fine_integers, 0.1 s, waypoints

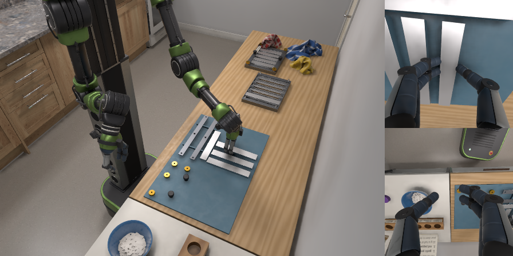R 343 -365 1084, 0 0 -100, -23 97 0, 39, tips 0 -28 145, 12 27 147, -12 27 147. L 570 108 887, 0 0 -100, -17 99 0, 27, tips 0 21 144, 12 -22 146, -12 -22 146. Base. Camera 956 -752 1904, -42 59 -69, 82 58 0
34282,-36509,108431,-3642,31165,13,3852,0,-2839,14542,1152,2725,14662,-1151,2721,14662,57049,10837,88652,2636,-31288,-14,2652,0,2145,14450,1151,-2210,14619,-1152,-2224,14647,0,0,0

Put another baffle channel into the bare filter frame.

34270,-36477,108452,-3641,31166,-11,3854,0,-2850,14539,1151,2651,14658,-1151,2750,14658,56686,12676,92079,2504,-31333,-4,1221,0,665,13903,1151,-917,14221,-1152,-971,14288,-14,-78,-7
